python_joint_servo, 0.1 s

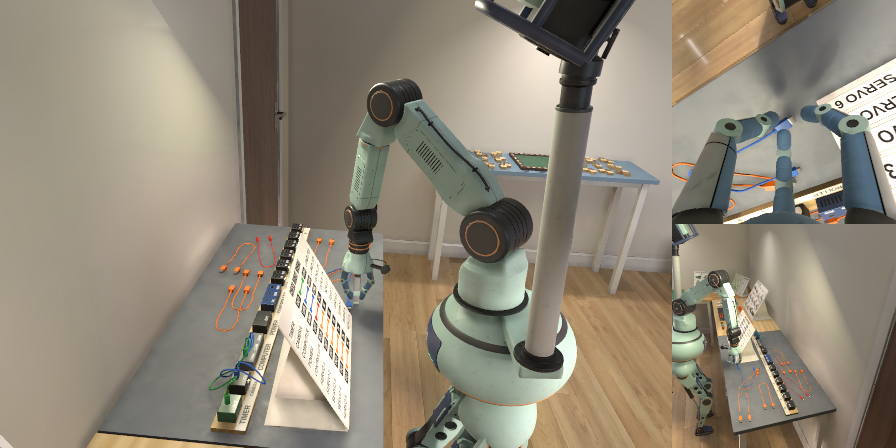R joints 41 43 122 22 14 -93, 285 -252 44, -1 5 -100, 85 52 2, 25, tips 0 -15 146, 26 15 146, -14 8 147. Torso joints 313. Base. Camera 271 1013 843, 6 -91 -41, -100 -8 4
arm.servo_j([0.714, 0.757, 2.137, 0.379, 0.244, -1.631])
arm.gripper.move(0.025)
arm.move_thumb(0.000, -0.015, 0.146)
arm.move_index(0.026, 0.015, 0.146)
arm.move_middle(-0.014, 0.008, 0.147)
torso.move(0.313)
base.move(0.000, 0.000, 0.000)

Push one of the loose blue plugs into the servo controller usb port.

arm.gripper.move(0.027)
arm.move_index(0.030, 0.017, 0.147)
arm.move_middle(-0.013, 0.008, 0.147)
